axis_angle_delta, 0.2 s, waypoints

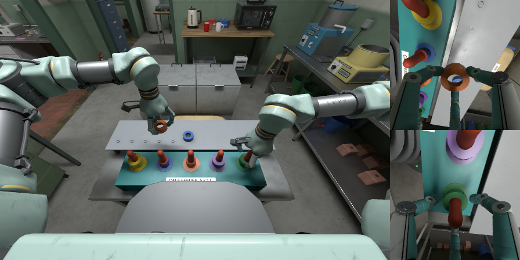R 351 -215 156, 0 0 -100, 93 -38 0, 65, tips 0 -40 147, 35 20 147, -35 20 147. L 459 144 220, 0 0 -100, 68 73 0, 49, tips 0 32 146, 27 -16 145, -29 -16 145. Base. Head 0 50. Camera 103 -1 620, 64 0 -77, 0 -100 0

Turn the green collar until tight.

right position: 0.0 0.1 -2.4; rotation: 0.00 -0.01 1.00 27.9; thumb: 0.0 0.0 0.0; index: 0.0 0.0 0.0; middle: 0.0 0.0 0.0
left position: -4.2 -5.1 0.3; rotation: 0.00 0.00 1.00 13.4; gripper: 3.4; thumb: 0.0 -1.6 -0.5; index: -2.0 1.1 -0.8; middle: 1.9 1.1 -0.7
base: 0.0 0.0 0.0
